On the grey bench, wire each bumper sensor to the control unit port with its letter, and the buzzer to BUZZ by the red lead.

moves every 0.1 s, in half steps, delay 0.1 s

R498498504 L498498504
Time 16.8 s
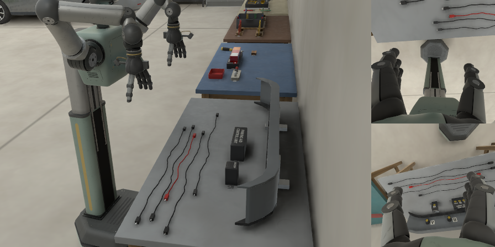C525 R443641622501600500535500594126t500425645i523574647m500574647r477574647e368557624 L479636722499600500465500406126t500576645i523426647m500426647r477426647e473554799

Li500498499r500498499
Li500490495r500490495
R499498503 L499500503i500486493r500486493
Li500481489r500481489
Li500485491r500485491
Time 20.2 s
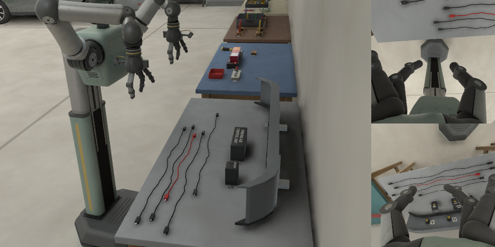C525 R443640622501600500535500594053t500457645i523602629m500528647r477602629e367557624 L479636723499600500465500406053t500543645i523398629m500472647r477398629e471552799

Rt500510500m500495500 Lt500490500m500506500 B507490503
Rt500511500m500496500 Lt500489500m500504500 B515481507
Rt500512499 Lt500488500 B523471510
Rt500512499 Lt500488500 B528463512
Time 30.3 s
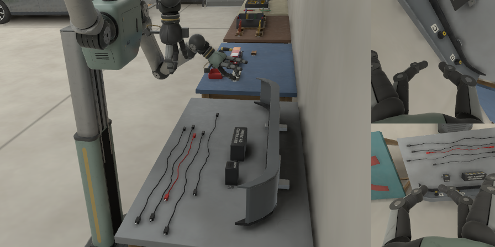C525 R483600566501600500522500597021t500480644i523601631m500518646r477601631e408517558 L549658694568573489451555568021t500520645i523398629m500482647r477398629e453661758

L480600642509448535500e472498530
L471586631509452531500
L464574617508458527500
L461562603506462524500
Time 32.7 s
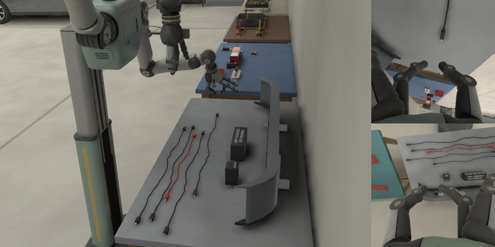C525 R484601565502600500521500598021t500480644i523601631m500518646r477601631e408517558 L532694748521593531403515519021t500520645i523398629m500482647r477398629e440660767

R510520487502496490500
R511526486503494488500
R516530486504494485500
R520534487504496485500
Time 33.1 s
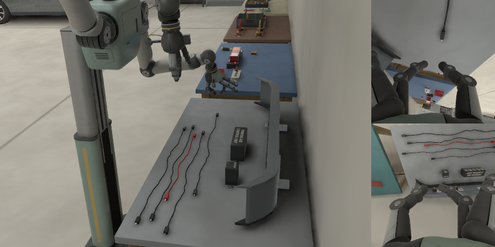C525 R487606562510599503518496598021t500480644i523601631m500518646r477601631e405522553 L532694748521593531403516519021t500520645i523398629m500482647r477398629e440660767

R523538488505496482500
R526542490505496478500
R528542494505496476500e484568459
R531548495506496475500
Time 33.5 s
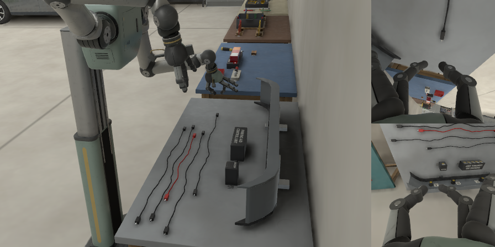C525 R493615559524597507514490598021t500480644i523601631m500518646r477601631e402532545 L532694748521593531403515519021t500520645i523398629m500482647r477398629e440660767

R535550500506498473500
R537548505507500471500
R540546511506502469500
R541546514508506468500
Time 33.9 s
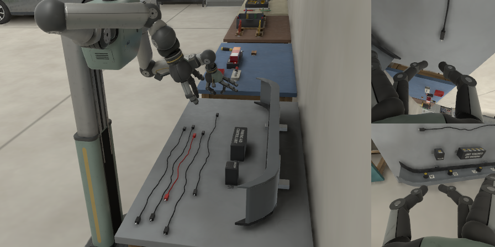C525 R503628559546588512510482598021t500480644i523601631m500518646r477601631e398554536 L532694748521593531403515519021t500520645i523398629m500482647r477398629e440660767

R541544519508508470500
R541540523508510470500
R542538530510512469500
R541534534510514469500e493622499 Le503500501
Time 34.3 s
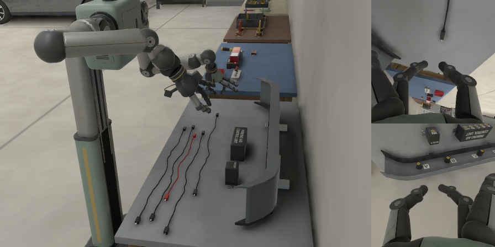C525 R513637564565575513512473595021t500480644i523601631m500518646r477601631e395576532 L532694748521593531403515519021t500520645i523398629m500482647r477398629e440660767

R538532536511518471500e494624507
R535526539513520475500e500618515
R531522541514522476500e502614523
R528520544514524478500e503614531
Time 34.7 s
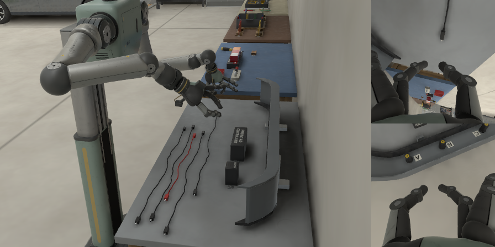C525 R521643571578561509519462591021t500480644i523601631m500518646r477601631e395596534 L532694748521593531403516519021t500520645i523398629m500482647r477398629e440660767

R523520542516526482500e505610540
R523518536518530486500e511606545
R521524528520532491500e515602553
R520528520522532495500e513596560
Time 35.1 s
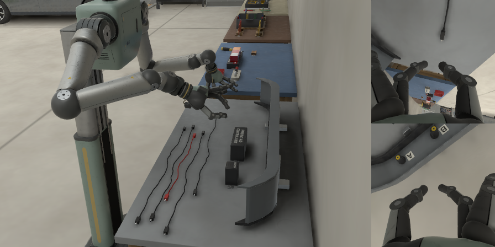C525 R528648579586551497534447578021t500480644i523601631m500518646r477601631e397625545 L532694748521593531403515519021t500520645i523398629m500482647r477398629e440660767

R515536515523534498500e511590565
R509542516525534502500e513582569
R505546515524534505500e514576570
R499552507522538510500e515568572
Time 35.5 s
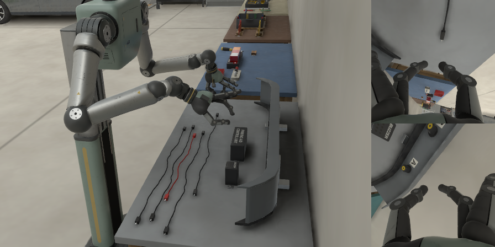C525 R530656582584553486550436559021t500480644i523601631m500518646r477601631e399639556 L532694748521593531403515519021t500520645i523398629m500482647r477398629e440659767

R488562483517544519500e517560571
R473564459513546525500e516546561
R459566446509546531500e513534549
R449562444508544533500e513524538
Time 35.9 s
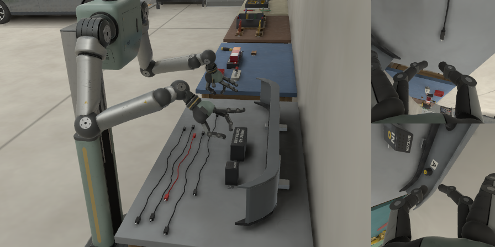C525 R526671577567567469574440530021t500480644i523601631m500518646r477601631e402652571 L532694749521593531403515519021t500520645i523398629m500482647r477398629e440660767

R443556451508540532500
R441552461508536532500
R440546474509530531500e509514525
R445538485508526527500e509510520
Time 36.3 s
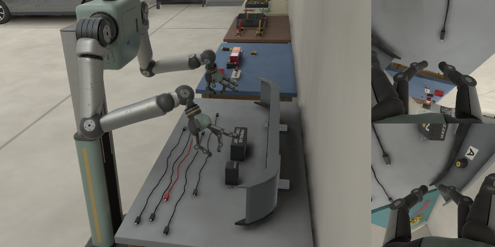C525 R513684567538583459591460503021t500480644i523601631m500518646r477601631e404657579 L532694748521593531403516519021t500520645i523398629m500482647r477398629e440660767

R449534494509522525500e509508516
R455526496508518523500
R461524502508514518500
R470516502507512515500
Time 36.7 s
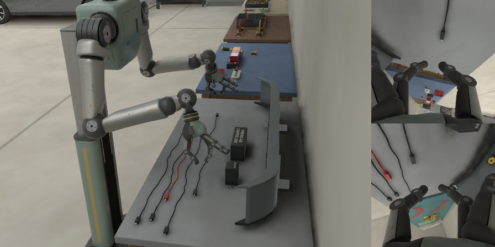C525 R502691567516591461596477486021t500480644i523601631m500518646r477601631e405659583 L532694748521593531403515519021t500520645i523398629m500482647r477398629e440660767

R477510503505508511500
R486506502502506505500
hold
R496500500501500502500
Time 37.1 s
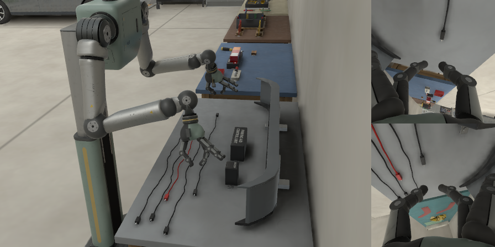C525 R498694567508593463597484480021t500480644i523601631m500518646r477601631e405660586 L532694749521593531403515519021t500520645i523398629m500482647r477398629e440660767

hold
hold
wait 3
R499498498
hold
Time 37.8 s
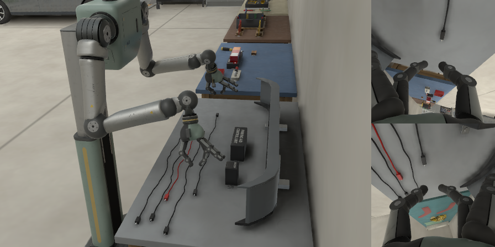C525 R498694567507593464597485480021t500480644i523601631m500518646r477601631e406660586 L532694748521593531403515519021t500520645i523398629m500482647r477398629e440660767

R499498498
hold
hold
R496520502500500504500 L497520499500500504500
R493544503502500510500 L497546497502500510500
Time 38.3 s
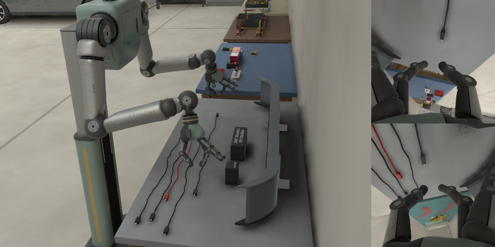C525 R498694567507593464597485480021t500480644i523601631m500518646r477601631e406660586 L532694748521593531403515519021t500520645i523398629m500482647r477398629e440660767

R494560505502498514500 L496564495504500514500
R494568505503498516500 L494572496503500516500
R494560505502498514500 L493564494502500514500
R494544505502498510500 L494546496500500511500
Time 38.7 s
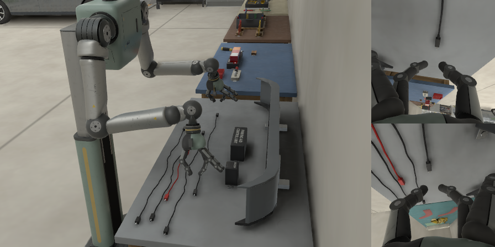C525 R497706568498594465598495481021t500480644i523601631m500518646r477601631e408661587 L531707748511594533402505519021t500520645i523398629m500482647r477398629e442660765

R495520502 L495522498
L496506500501500502500
hold
hold
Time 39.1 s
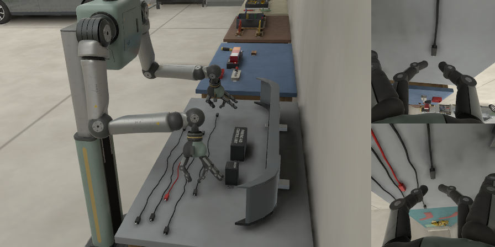C525 R496712569494594466598500482021t500480644i523601631m500518646r477601631e409661588 L530713747506594534402500519021t500520645i523398629m500482647r477398629e443661763

R500518500 L500518500
R500538500 L500536500
R500546500 L498544501
R498544501500500500500 L498544501497500499500
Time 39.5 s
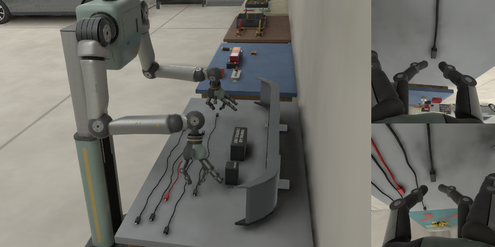C525 R496716569494594466598500482021t500480644i523601631m500518646r477601631e409661588 L530717747506594534402500519021t500520645i523398629m500482647r477398629e444661763

R498534501 L498536501
R498520501 L498522501
R498510501 L498508501
L498502501
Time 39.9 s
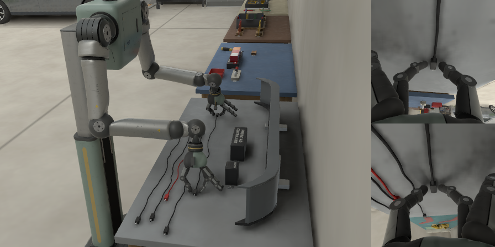C525 R496724569494594466598500482021t500480644i523601631m500518646r477601631e410661588 L530725747506594533402500519021t500520645i523398629m500482647r477398629e443661762

Rt500500501
hold
Ri500502498m500499500r500502498 Lt500499501m500502500
R498498501t500503500m500495500 L498498501t500496501m500505500
R498496501t500505500 L498496501
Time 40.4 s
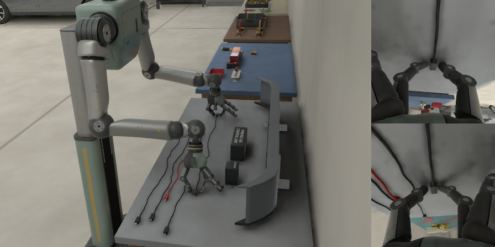C525 R496724569494594466598500482020t500480645i523600631m500518646r477600631e410661589 L530725747506594533402500519020t500520645i523398629m500482647r477398629e443661762

Rm500495500 L500496500t500495500m500505500
Rt500505500m500495500 Lt500494500m500505500
R497496499t500499500m500499500 Lt500494500m500505500
Rt500514494i500501499m500478489r500501499 Lt500486493i500502502m500521489r500502502
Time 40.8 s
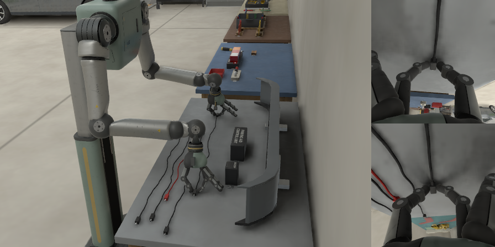C525 R496724569494594466598500482012t500484645i523600632m500514647r477600632e409661589 L530725747506594533402500519012t500516645i523398629m500487647r477398629e443661762

Rt500527484i500498501m500460472r500498501 Lt500473484i500506505m500540472r500506505
Rt500537475i500495504m500451457r500495504 L498498501t500464474i500506505m500551454r500506505
R498494501t500535476i500494504m500452459r500494504 L498494501i500506505m500549456r500506505
R498488501i500496503r500496503 L498488501t500465476i500506505m500551456r500506505
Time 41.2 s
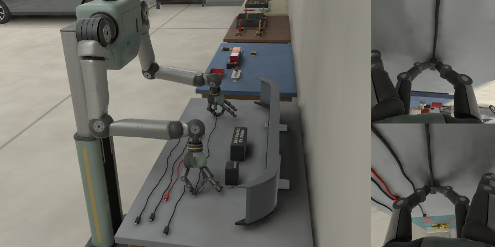C525 R496723569494594466598500482007t500487643i523594637m500511645r477594637e409661588 L530725747506594533402500519006t500512644i523403633m500488646r477403633e443661762

R498476501t500534478i500498502r500498502 L496476502i500507505r500507505
R498464501m500451459 L496464500t500466477i500507505m500551456r500507505
R498454501 L497454499i500507504r500507504
R498452501i500499500r500499500 L498452501i500506504r500506504
